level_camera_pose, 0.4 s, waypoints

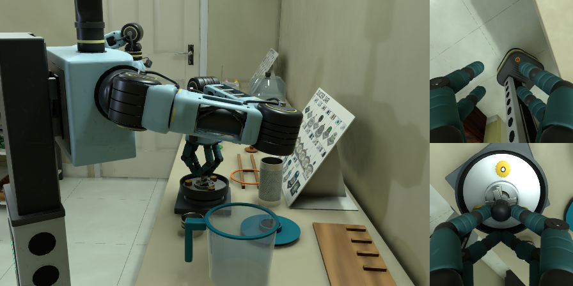R -27 419 1054, -2 100 -4, 86 0 -51, 18, tips 18 -17 130, 19 17 130, -19 5 126, -19 -6 127. L -271 306 1442, 0 100 0, 85 0 -53, 42, tips 18 29 131, 19 -29 131, -19 -29 131, -19 29 131. Base. Camera 521, 1 31 95, 100 -2 0
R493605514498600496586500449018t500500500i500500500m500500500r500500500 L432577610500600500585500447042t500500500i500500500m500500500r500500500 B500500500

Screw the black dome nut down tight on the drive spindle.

R491606518495600500491500400003t500514495i500477490m500489495r500511495 L432577610500600500585500447043m500499500
